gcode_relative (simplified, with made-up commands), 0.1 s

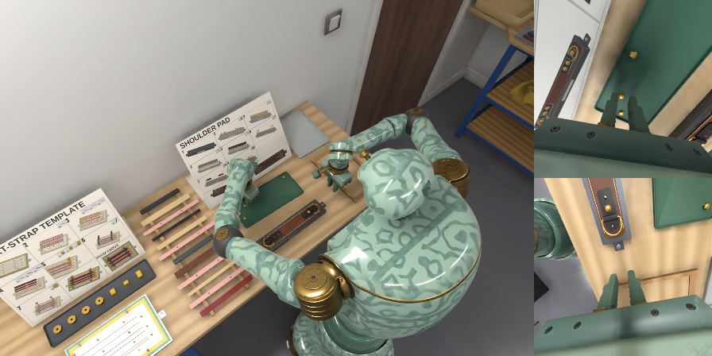R 363 -151 101, 0 0 -100, 100 -1 0, 18. L 551 122 37, -1 0 -100, -98 -20 1, 18. Base. Camera -77 474 1277, 44 -32 -84, -62 -78 -3

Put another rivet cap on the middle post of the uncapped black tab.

T2 G91 G1 X0.1 Y-0.2 Z-3.6
